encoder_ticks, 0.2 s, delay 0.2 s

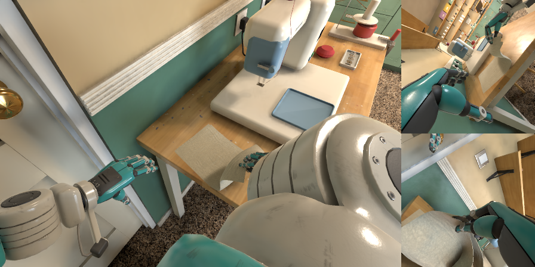R joints -66 6 27 116 14 35 17, 127 -298 862, 74 -20 -64, 62 -17 77, 0, tips 11 22 84, 17 32 83, 1 32 84, -9 31 82, -18 30 72. L joints 93 10 -122 98 19 6 61, 260 -130 900, -4 -40 -91, 10 91 -41, 63, tips 10 8 81, 14 -69 82, 3 -69 83, -8 -70 80, -19 -69 68. Torso joints 370. Head -55 52. Camera 79 -63 1253, 35 -50 -79, -82 -57 0
1301,2116,2355,3362,2210,2450,2237,0,11,22,84,17,32,83,1,32,84,-9,31,82,-18,30,72,3109,2166,659,3162,2270,2116,2739,63,10,8,81,14,-69,82,3,-69,83,-8,-70,80,-19,-69,68,370,1422,2640

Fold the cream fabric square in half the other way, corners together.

1360,2170,2388,3477,2239,2167,2236,0,12,47,75,12,22,78,4,24,80,-9,29,81,-18,30,72,3109,2166,659,3163,2270,2116,2739,63,10,8,81,14,-69,82,3,-69,83,-8,-70,80,-19,-69,68,370,1421,2638
